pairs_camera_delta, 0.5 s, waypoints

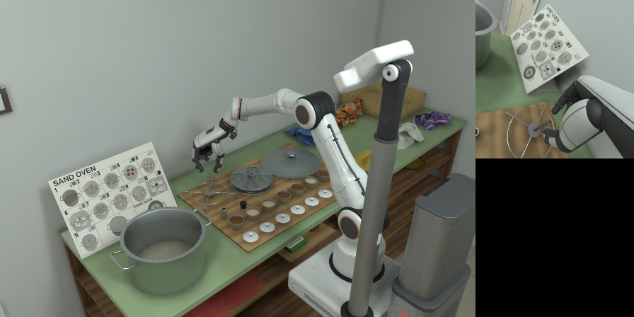R -119 40 1801, 2 86 52, -99 -3 10, 22, tips 21 36 177, 22 97 178, 9 62 105, -14 57 94, -30 55 85. Base. Camera 1110, -2 -86 -51

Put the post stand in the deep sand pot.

position x=+0 y=+41 z=+23 grip=-1 thumb thumb_x=+0 thumb_y=+0 thumb_z=-1 index index_x=-1 index_y=+0 index_z=+0 middle middle_x=+0 middle_y=+0 middle_z=+1 ring ring_x=+0 ring_y=+0 ring_z=+0 little little_x=+1 little_y=+0 little_z=+0 | base forward=+0 left=+0 turn_left=+0.0
